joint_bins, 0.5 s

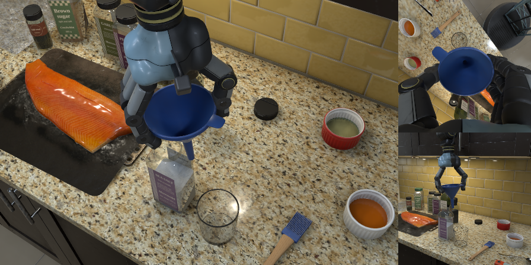R joints 19 5 -3 120 -7 53 -151, 510 -208 304, -1 -11 -99, -70 71 -7, 96, tips 0 -61 176, 30 50 178, 0 58 178, -30 49 178. Torso joints 586. Camera 146 -484 835, 51 35 -78, 52 -85 -3

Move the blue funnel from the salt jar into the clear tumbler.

152 156 121 126 148 110 70 136 128 128 128 128 128 128 128 128 128 128 128 128 128
